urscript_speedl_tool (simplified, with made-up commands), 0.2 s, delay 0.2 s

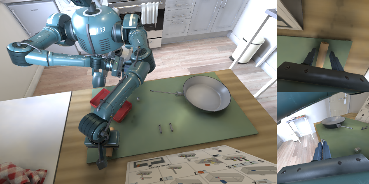R -35 491 526, 96 27 -5, -5 -2 -100, 5. L -144 558 150, -1 100 0, -100 -1 0, 46. Base. Camera 1415, -3 79 61, 100 4 0

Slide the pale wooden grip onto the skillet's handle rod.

right: speedl(in_tool([0.000, 0.000, 0.000, 0.00, 0.00, 0.00]), a=5)
right: rq_move(254)
left: speedl(in_tool([0.001, 0.000, 0.002, 0.00, 0.00, 0.00]), a=5)
left: rq_move(148)
set_base([0.000, 0.000, 0.00])
